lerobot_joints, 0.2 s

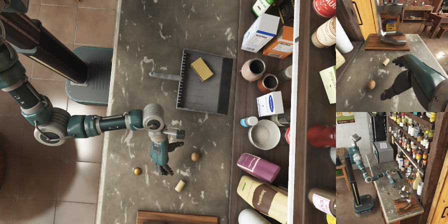R joints 16 37 -16 88 -9 -87 131, 558 -454 92, 54 -17 -82, -30 -95 0, 96, tips 15 -12 123, 21 105 124, 4 106 125, -13 107 121, -28 103 103. Torso joints 895. Camera 513 -368 1048, 0 9 -100, 100 8 1
{"j1.pos": 15.9, "j2.pos": 37.5, "j3.pos": -16.5, "j4.pos": 88.1, "j5.pos": -8.7, "j6.pos": -86.8, "j7.pos": 130.8, "grip.pos": 100, "thumb_x.pos": 14.8, "thumb_y.pos": -11.7, "thumb_z.pos": 123.1, "index_x.pos": 20.9, "index_y.pos": 105.4, "index_z.pos": 124.3, "middle_x.pos": 3.7, "middle_y.pos": 105.8, "middle_z.pos": 125.4, "ring_x.pos": -13.0, "ring_y.pos": 106.9, "ring_z.pos": 121.5, "little_x.pos": -27.7, "little_y.pos": 103.2, "little_z.pos": 102.9, "t1.pos": 895.5}

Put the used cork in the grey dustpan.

{"j1.pos": 16.6, "j2.pos": 38.5, "j3.pos": -13.4, "j4.pos": 82.4, "j5.pos": -8.7, "j6.pos": -86.1, "j7.pos": 133.2, "grip.pos": 100, "thumb_x.pos": 14.9, "thumb_y.pos": -11.8, "thumb_z.pos": 123.1, "index_x.pos": 20.8, "index_y.pos": 105.1, "index_z.pos": 124.5, "middle_x.pos": 3.8, "middle_y.pos": 106.0, "middle_z.pos": 125.4, "ring_x.pos": -12.9, "ring_y.pos": 107.0, "ring_z.pos": 121.4, "little_x.pos": -28.0, "little_y.pos": 105.0, "little_z.pos": 102.3, "t1.pos": 895.3}
